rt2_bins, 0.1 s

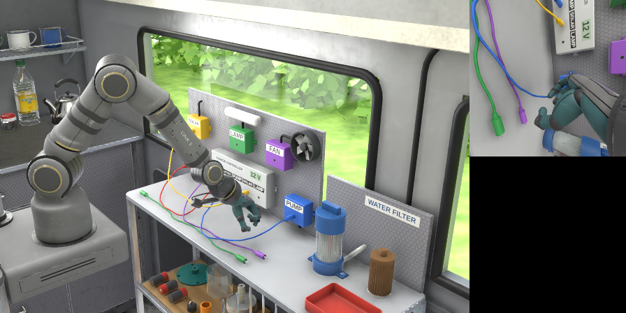R 479 -201 65, 11 -47 -87, 92 38 -9, 13, tips 14 21 91, 14 58 91, 5 36 62. Base. Camera -295 -1134 747, 57 74 -37, 79 -61 -1

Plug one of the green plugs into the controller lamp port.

0 118 128 124 130 125 115 213 128 128 128 128 128 128 128 128 128 128 128 128
